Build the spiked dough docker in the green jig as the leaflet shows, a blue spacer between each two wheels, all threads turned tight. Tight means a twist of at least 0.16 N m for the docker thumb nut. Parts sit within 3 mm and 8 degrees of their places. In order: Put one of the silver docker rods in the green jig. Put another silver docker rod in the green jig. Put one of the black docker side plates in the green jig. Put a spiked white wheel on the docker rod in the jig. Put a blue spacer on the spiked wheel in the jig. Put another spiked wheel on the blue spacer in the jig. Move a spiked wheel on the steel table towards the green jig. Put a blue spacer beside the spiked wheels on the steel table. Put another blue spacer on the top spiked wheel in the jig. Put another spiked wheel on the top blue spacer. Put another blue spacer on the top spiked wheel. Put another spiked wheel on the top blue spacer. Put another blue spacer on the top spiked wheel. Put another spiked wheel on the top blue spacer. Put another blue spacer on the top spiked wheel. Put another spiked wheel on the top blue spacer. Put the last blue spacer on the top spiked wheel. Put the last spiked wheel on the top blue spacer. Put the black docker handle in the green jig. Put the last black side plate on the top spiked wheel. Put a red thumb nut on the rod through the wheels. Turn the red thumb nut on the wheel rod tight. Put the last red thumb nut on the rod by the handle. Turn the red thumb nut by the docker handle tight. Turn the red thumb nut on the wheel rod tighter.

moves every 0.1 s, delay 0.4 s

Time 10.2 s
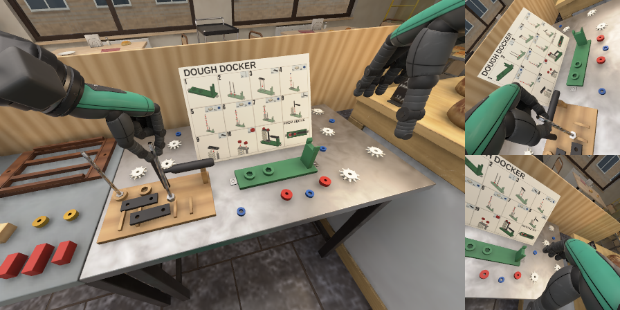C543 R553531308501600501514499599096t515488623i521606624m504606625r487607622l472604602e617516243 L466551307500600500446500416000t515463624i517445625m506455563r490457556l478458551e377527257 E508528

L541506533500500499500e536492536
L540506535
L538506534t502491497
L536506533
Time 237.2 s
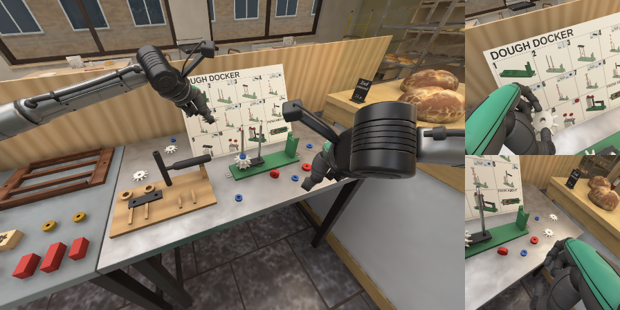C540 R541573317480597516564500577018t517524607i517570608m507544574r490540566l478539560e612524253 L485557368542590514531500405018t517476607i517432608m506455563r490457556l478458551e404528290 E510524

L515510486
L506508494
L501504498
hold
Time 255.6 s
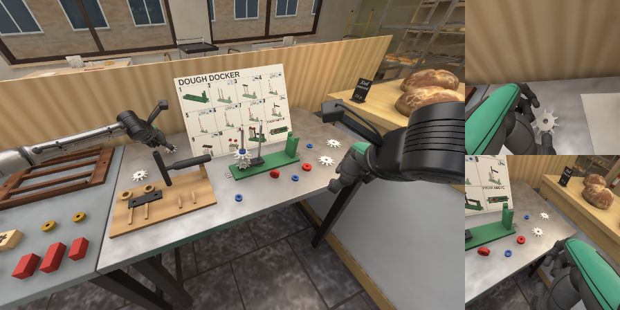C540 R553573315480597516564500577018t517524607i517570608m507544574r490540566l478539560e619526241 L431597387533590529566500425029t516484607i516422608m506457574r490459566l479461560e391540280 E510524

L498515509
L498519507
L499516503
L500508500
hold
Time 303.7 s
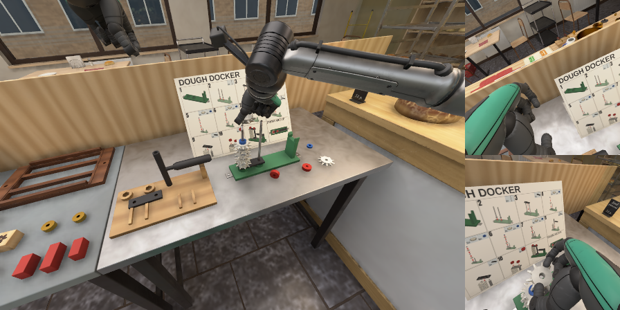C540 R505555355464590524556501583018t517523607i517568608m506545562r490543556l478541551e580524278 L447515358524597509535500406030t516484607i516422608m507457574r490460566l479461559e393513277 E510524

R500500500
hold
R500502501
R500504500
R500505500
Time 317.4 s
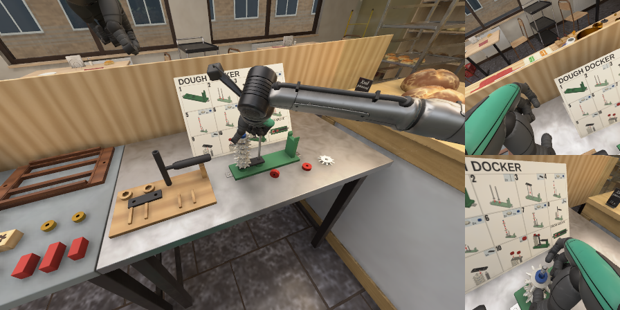C540 R504568355465591524558500582030t516516607i516578608m506543574r490539565l478541558e579528278 L447515358524597509535500406030t516484607i516422608m507457574r490460566l479461559e393513277 E510524

R500499500l501499500
R501494498
R502486494l500500501
R508482486e511489494
R516484477500500499500e520488489
R528490472499500498500
R540496474498499497500
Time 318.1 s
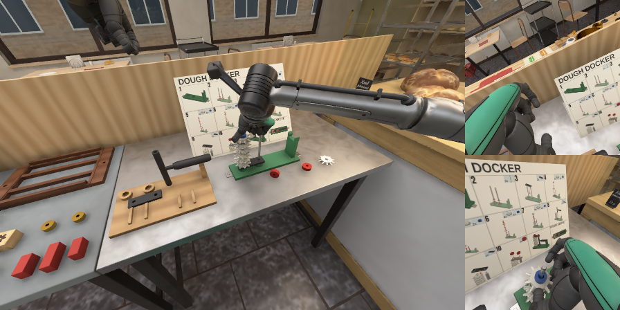C540 R505565354465591524558500582030t516516607i516578608m506543574r490540566l479539559e580527278 L447515358524597509535500406030t516484607i516422608m507457574r490460566l479461559e393513277 E510524

R548503482497499497500
R551508490496499496500e536504474
R550513500496499496500e528504477
R548518509497499496500e521505481
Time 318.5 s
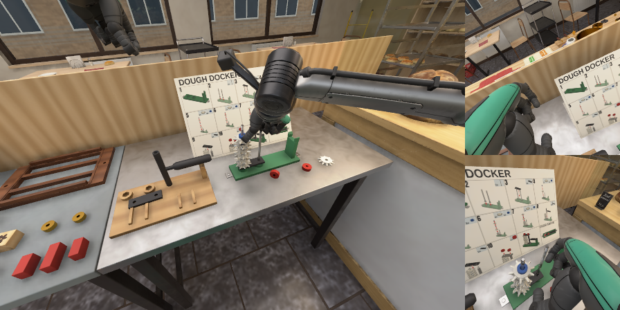C540 R516561344468592524558499582030t516516607i516578608m506543574r490540566l478539560e592525272 L447515358524597509535500406030t515484607i516422608m507457574r490460566l479461559e393513278 E510524

R546522515497499496500
R546524517498500496500
R545524518498500496500
R545523519498499496500
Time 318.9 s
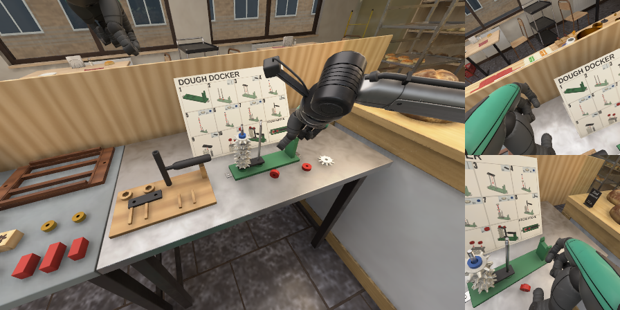C540 R537566343472594519556500583030t516516607i516578608m506543574r490540566l478539560e604527262 L447515358524597509535500406030t515484607i516422608m507457574r490460566l479461559e393513277 E510524

R544523518498499496500
R545523518498500496500e504505496
R542524517498500496500
R539525516498500496500
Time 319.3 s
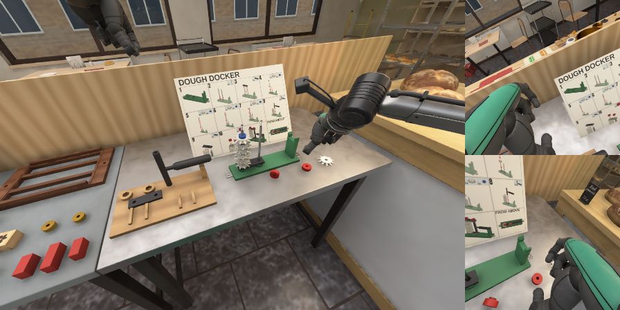C540 R556577351477596515555500583030t516516607i516578608m506543574r490540566l478539560e609532257 L447515358524597509535500406030t515484607i516422608m507457574r490460566l479461559e393513277 E510524

R529527512499500497500
R516528506
R506521502
R502510501
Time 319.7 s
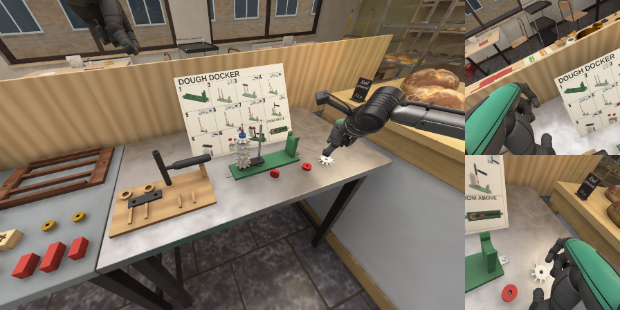C540 R574587358483598511555500584030t516516607i516578608m506543574r490540566l478539560e610534256 L447515358524597509535500406030t515484607i516422608m507457574r490460566l479461559e393513277 E510524

hold
hold
hold
hold
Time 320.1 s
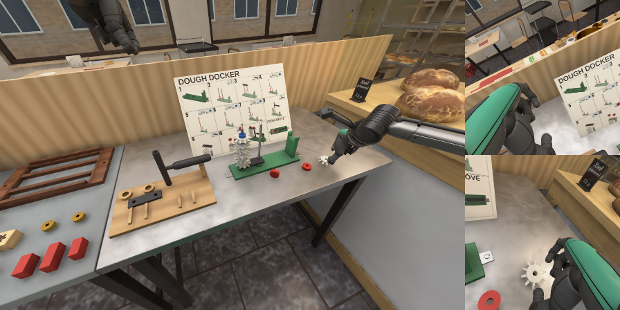C540 R579596359484598510555500584030t516516607i516578608m506543574r490540566l478539560e610538257 L447515358524597509535500406030t515484607i516422608m507457574r490460566l479461559e393513277 E510524

R500507505500499500500
R500515509
R500518508
R501515503e496503504
R500508500
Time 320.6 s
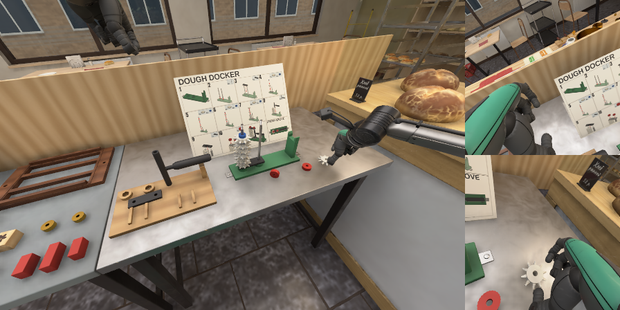C540 R579597360484598511554500584030t516516607i516578608m506543574r490540566l478539560e609538257 L447515358524597509535500406030t516484607i516422608m507457574r490460566l479461559e393513277 E510524

hold
hold
hold
R501501500
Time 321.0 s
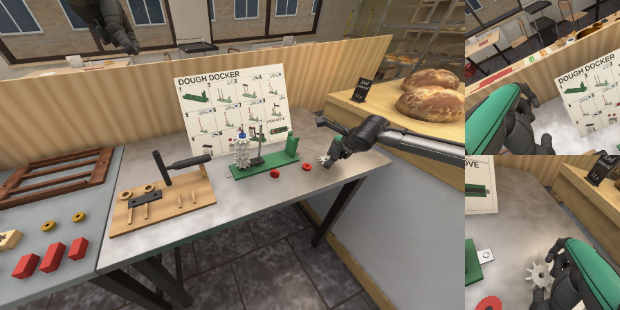C540 R579603363484598510554500584030t516516607i516578608m506543574r490540566l478539560e607540259 L447515358524597509535500406030t516484607i516422608m507457574r490460566l479461559e393513277 E510524

hold
R501500500
hold
hold
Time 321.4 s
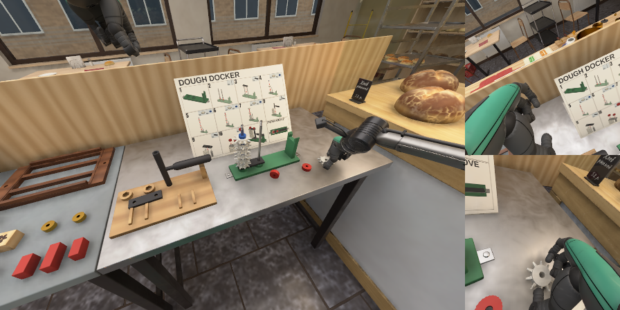C540 R579603363484598510554500584030t516516607i516578608m506543574r490540566l478539560e607541259 L447515358524597509535500406030t516484607i516422608m507457574r490460566l479461559e393513277 E510524

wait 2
Rt500502500i500498500
Rt501508500i501492500
Rt501510500i501491500
Rt500502499i500498499r500500499l501500499
Rt500497500i500499500r501500500l501500500
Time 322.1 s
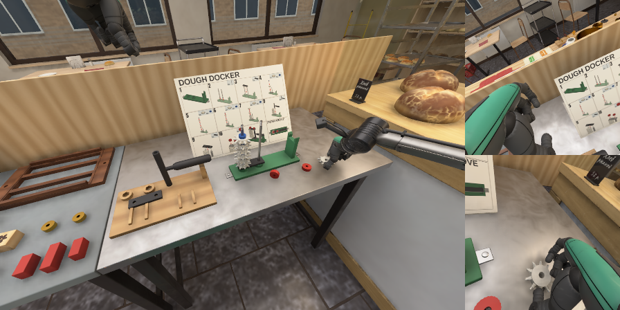C540 R579604363484598511554500584029t516516607i516578608m506543574r490540566l478539560e607541259 L447515358524597509535500406030t516484607i516422608m507457574r490460566l479461559e393513277 E510524

Rt500495500
Rt500499500i500496500r500500499l500500499
Ri500498500r499500500l500499500
Rt501505500i501496500
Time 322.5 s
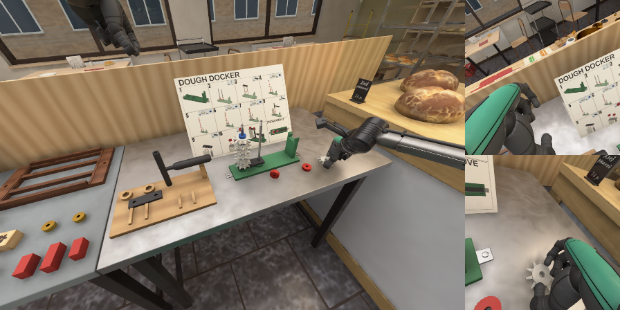C540 R579604363484598511554500584021t516522606i517572607m506543574r490540566l479539559e607541259 L447515358524597509535500406030t516484607i516422608m507457574r490460566l479461559e393513277 E510524

Rt501505500i500497500l500500501
hold
Rt500501499
Rt500503498i501496498m500500498r500500498l500500498
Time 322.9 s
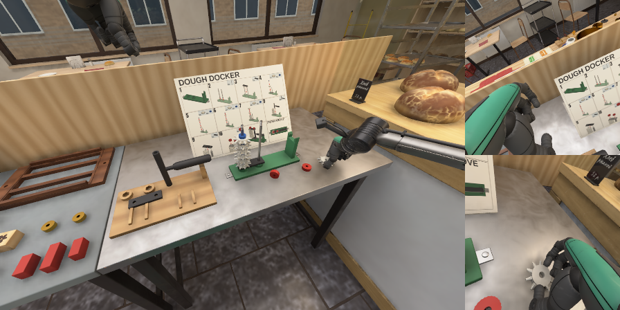C540 R579604363484598511554500584019t516522607i517568608m506543574r490540566l479539559e607541259 L447515358524597509535500406030t515484607i516422608m507457574r490460566l479461559e393513277 E510524

Rt500505498i501493497m500500497r500500497l501500497
R500498500m500500497
R499490499m500500497r500500497l501501497
R497480499m500500497r500500497
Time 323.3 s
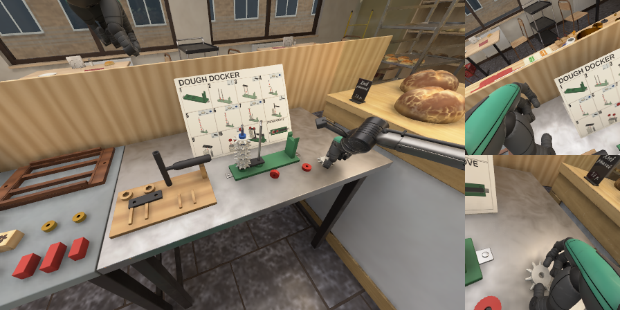C540 R579603363484598511554500584018t517523607i517568608m506543573r490540565l479539559e607541259 L447515358524597509535500406030t516484607i516422608m507457574r490460566l479461559e393513277 E510524

R487472496500501500500m500500497l500500498
R475470491500503500500m500500497r500500497l500500498
R466468488500504500500
R460467487499505500500m500500497r500501497l500501498e492484509
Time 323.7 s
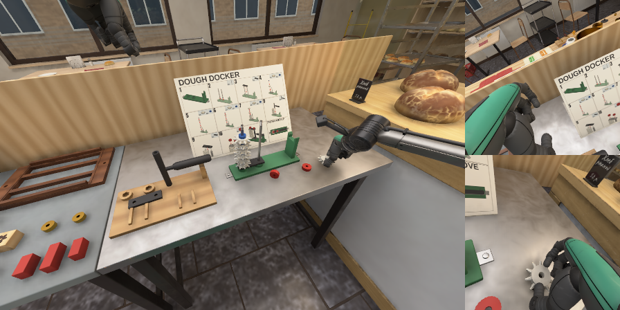C540 R579600362484598511554500584018t517523607i517568608m506543569r490540561l479540556e608539259 L447515358524597509535500406030t516484607i516422608m507457574r490460566l479461559e393513277 E510524

R458466486499506500500e488482512
R457466485499506500500e485483514
R457465486500506500500m500501498r500501499l500501498e482482515
R457466486499506500500
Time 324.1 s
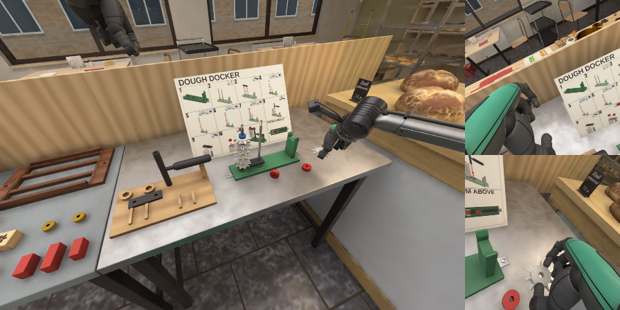C540 R566586358484598512559500581018t517523607i517568608m506544566r490540559l478540553e606534261 L447515358524597509535500406030t516484607i516422608m507457574r490460566l479461559e393513277 E510524

R457466486499505500500
R457466485499505500500r500501499
R457466487500506500500
R456468490499507500500
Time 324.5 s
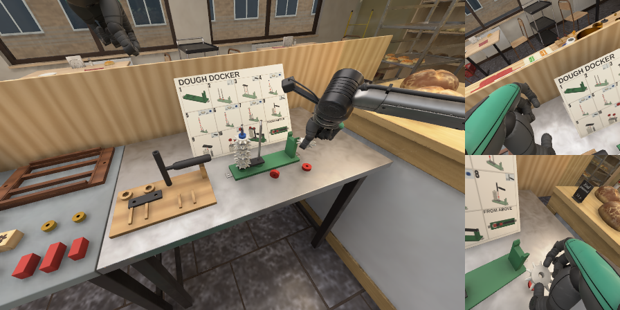C540 R548572352485598513566500575018t517523607i517568608m506544563r490541557l478541551e599527266 L447515358524597509535500406030t516484607i516422608m507457574r490460566l479461559e393513277 E510524

R453475498499506499500e457482518
R450482506500506499500
R451491514500505500500
R456497519500505500500
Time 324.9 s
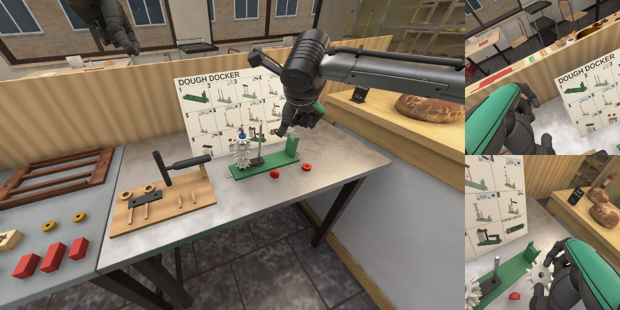C540 R530558347486598514572500569018t517523607i517568608m506545563r490542556l478542551e587521274 L447515358524597509535500406030t516484607i516422608m507457574r490460566l479461559e393513277 E510524

R468505516
R481510510501502500500
R493508504
R499503501
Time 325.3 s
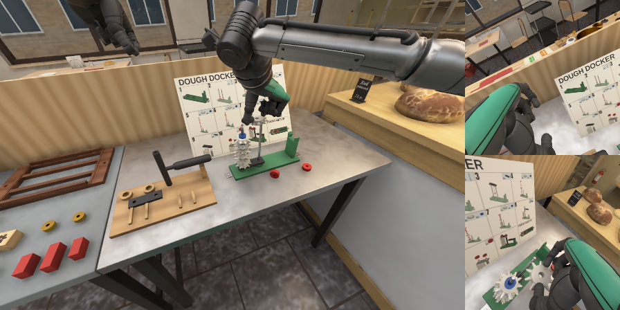C540 R510553352488598514578500563018t517523607i517568608m506545563r490542556l478542551e565517280 L447515358524597509535500406030t515484607i516422608m507457574r490460566l479461559e393513277 E510524

Rt498505497m500501500r499501500
R500500500
hold
R500501500
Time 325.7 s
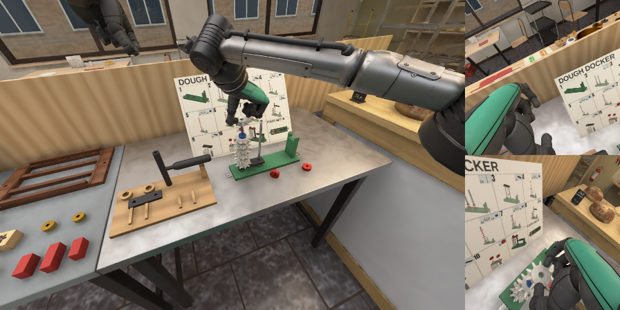C540 R505556355489598515579500561018t517523607i517568608m506544563r490542556l478542551e558519282 L447515358524597509535500406030t516484607i516422608m507457574r490460566l479461559e393513277 E510524

R500502500
R501503500
R500504500
R500505500
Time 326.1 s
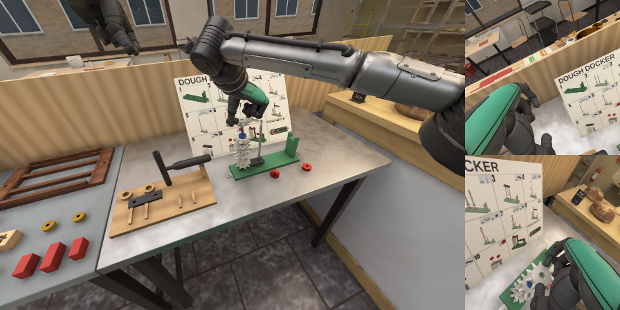C540 R505556355489598515579500562018t516524607i517568608m506545563r490543556l478542551e559519282 L447515358524597509535500406030t516484607i516422608m507457574r490460566l479461559e393513277 E510524

R500505499
R500503499
hold
hold
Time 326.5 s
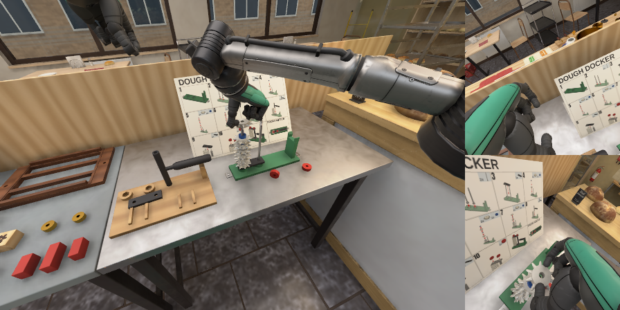C540 R505558355489598515579500562018t516524607i517568608m506545563r489543556l478542551e559520282 L447515358524597509535500406030t515484607i516422608m507457574r490460566l479461559e393513277 E510524

hold
R500506500e500499500
R500513500
R501514500500501500500
R501510500
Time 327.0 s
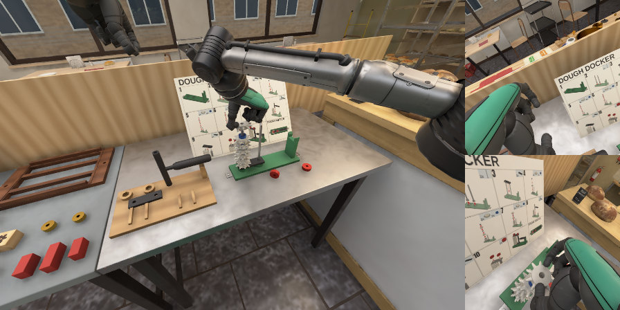C540 R505559355489598515579500562018t516524607i517568608m506545563r489543556l478542551e559520282 L447515358524597509535500406030t516484607i516422608m507457574r490460566l479461559e393513277 E510524

R500506499
hold
hold
R500499500
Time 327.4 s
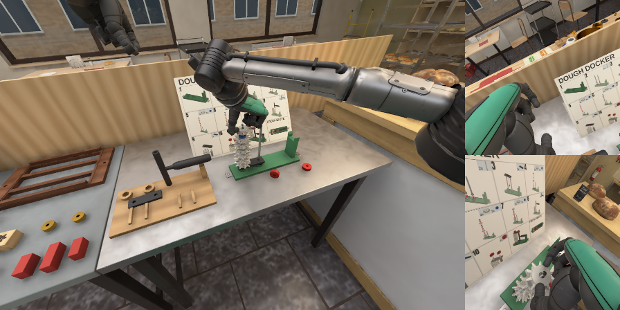C540 R505564355489598515579500561018t516524607i517568608m506545563r489543556l478542551e559522282 L447515358524597509535500406030t516484607i516422608m507457574r490460566l479461559e393513277 E510524

Rt500504498i501495498
Rt500501499i500498499
Rt500499500i500501500
Rt500498500
Rt500497500i500502500
Rt499495500i499507500m500499504r500499502l500499501
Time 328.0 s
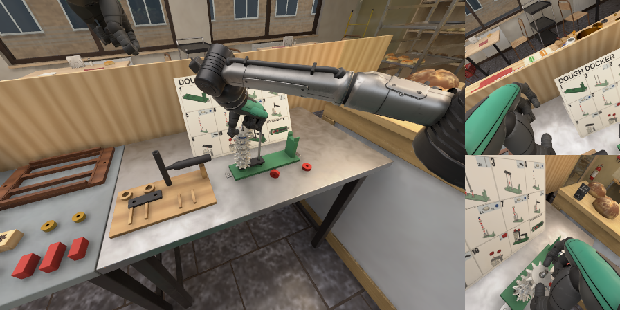C540 R505565355489598515579500561018t516524607i517568608m506545563r489543556l478542551e559522282 L447515358524597509535500406030t515484607i516422608m507457574r490460566l479461559e393513277 E510524

Rt499494500i499509499m500500506r500500504l501498506
Rm500500506r500499504l500499504
Rt501498500i500503500m500500506r501497504l500499503
Rm500499505r500498504l500500502
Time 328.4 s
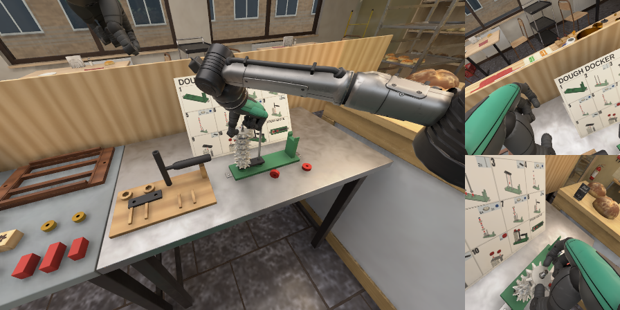C540 R505565355489598515579500561022t516521607i517570608m506545563r490543556l478542551e559522282 L447515358524597509535500406030t515484607i516422608m507457574r490460566l479461559e393513277 E510524

R500498500m500499504r500499505
R498491499500498500500l501500502
R496483499500496499500l501500502
R495477499499495499500
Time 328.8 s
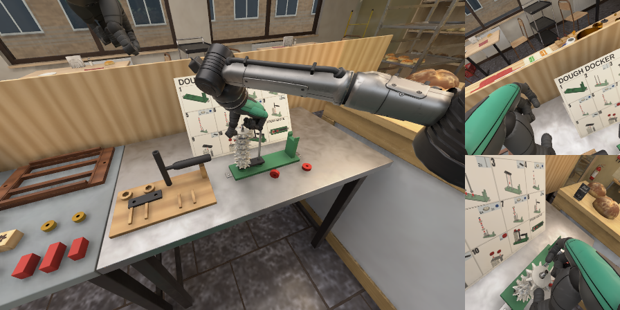C540 R505565355489598515579500561030t516516607i516578607m506545571r490540562l478540555e559522282 L447515358524597509535500406030t516484607i516422608m507457574r490460566l479461559e393513277 E510524

R494477498499495499500l500500502
R496485499500496500500
hold
hold
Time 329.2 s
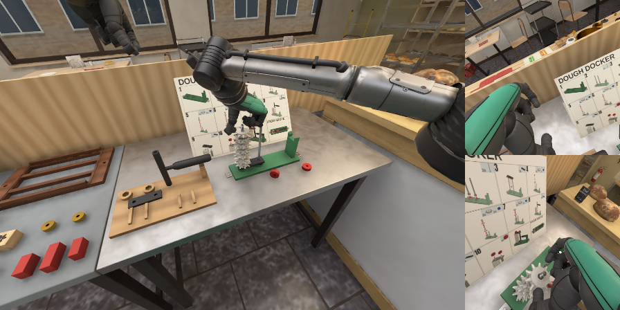C540 R504560355489598515577499564030t516516607i516578608m506544574r490540566l479540558e558519282 L447515358524597509535500406030t516484607i516422608m507457574r490460566l479461559e393513277 E510524

hold
hold
Rt501498504i500503505m500500504
Rt503491512i501512514m499505523
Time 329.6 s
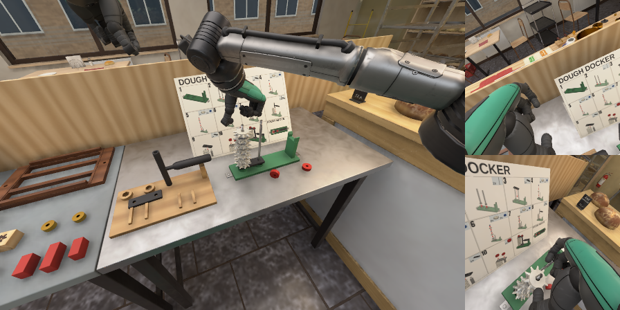C540 R502555355488598514574499567030t516516607i516578608m506544574r490540566l478539560e558518282 L447515358524597509535500406030t516484607i516422608m507457574r490460566l479461559e393513277 E510524

Rt500482516i504521516m499522542
Rt497477511i505521509m499554543
Rt499483504i506510503m500552526
Rt499490500i504504500m502538507
Ri502502500m501516500
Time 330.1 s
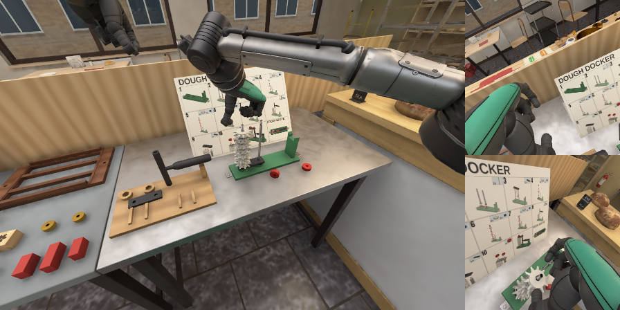C540 R502555355488598514574499567041t518510616i516588619m506545590r490540566l478539560e558518282 L447515358524597509535500406030t516484607i516422608m507457574r490460566l479461559e393513277 E510524

hold
hold
R494496498500495499500t499502501i500496501m500498500 L492500501
R486493496500490498500t500508501i500490501m500492500 L483500503
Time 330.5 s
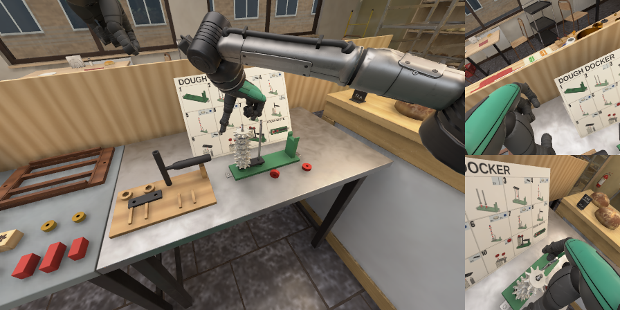C540 R502555355488598514574499567096t516489623i523604625m506602626r490540566l478539560e558518282 L447515358524597509535500406030t515484607i516422608m507457574r490460566l479461559e393513277 E510524

R477491495499485498500t500511501i500486501m500489500e492493499 L477499504
R472492494499483497500t500513501i501489500m500489500e491494498 L475499504
R472495493499481497500i501489500m500489500e492496499 L480500503
R474499494500481497500i500489500m500488500 L486500502
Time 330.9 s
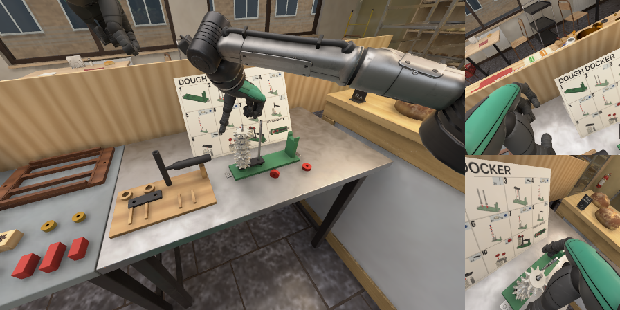C540 R501554354489599513571499571096t515489623i523603625m506604626r490540566l478539560e557517281 L444515358524597509535500406030t515484607i516422608m507457574r490460566l479461559e392514276 E510524

R477502495500481498500t500503498i500489500m500488500 L493500501
R480504496499481498500t500508499i500495500m500488500 L498499500
R480507495499481498500t500510500i500495500m500495500
R477510494499481498500t500511500m500496500
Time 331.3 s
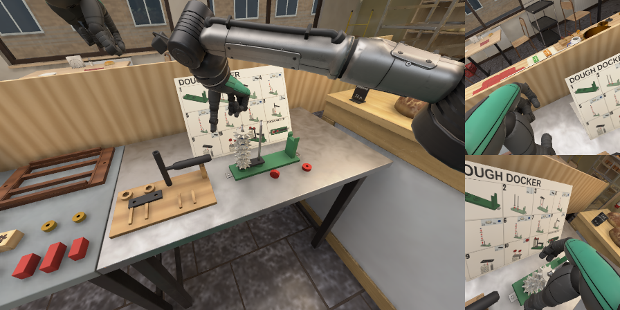C540 R490552352490599509551497586069t515504626i524586626m506590626r490540566l478539560e554516281 L436515360524597509535500406030t515484607i516422608m507457574r490460566l479461559e390515275 E510524

R475511494500481497500t500503500i500495499m500497499l501500499
R475511495500481497500i500499500m500498500l501500500
R476512495499481498500t500499500e491504501
R475512494499481498500t500505500i500499500m500498500
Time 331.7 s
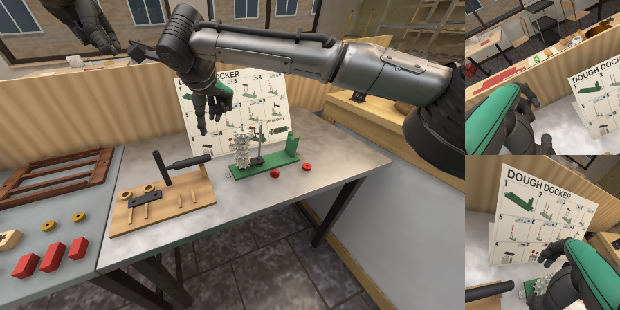C540 R480554350492600505525497597050t515512624i524577626m506578626r490540566l478539560e552518282 L434515360524597509535500406030t515484607i516422608m507457574r490460566l479461559e389515274 E510524

R476511494500481498500t500502500i500500499m501500500
R477512494500481498500t500503500i500499500m500499500
R481513495499483498500i500501500m500501500
R484515496499486498500
